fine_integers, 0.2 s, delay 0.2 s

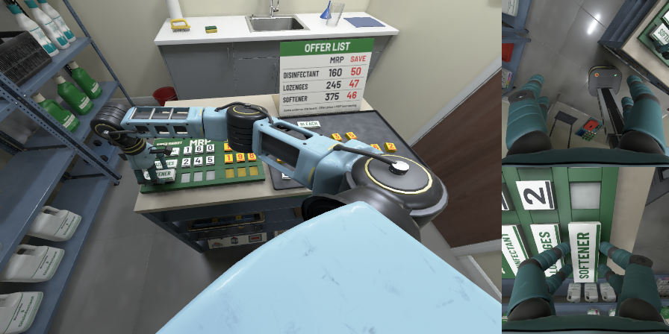R 547 -4 54, 0 0 -100, -84 55 0, 38, tips 19 -28 130, 19 27 131, -19 27 131, -19 -27 131. L 472 273 277, 0 0 -100, 0 -100 0, 112, tips 19 66 131, 19 -66 131, -19 -66 131, -19 66 131. Base. Head -40 54. Camera 110 -45 528, 44 -38 -81, -64 -77 0
54653,-352,5442,14932,-27629,-1,3798,1857,-2754,13038,1857,2665,13097,-1857,2681,13059,-1857,-2715,13054,47216,27346,27689,31400,6,-35,11170,1856,6611,13104,1857,-6608,13104,-1857,-6608,13104,-1857,6614,13101,0,0,0,-6979,9481

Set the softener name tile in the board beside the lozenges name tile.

54639,-171,5069,14931,-27625,-17,2069,1857,-2257,13008,1857,1896,12925,-1857,1915,12925,-1857,-1891,12930,47227,27384,27675,31409,6,-47,11170,1856,6611,13104,1857,-6608,13104,-1857,-6608,13104,-1857,6614,13101,-5,-6,2,-6972,9481
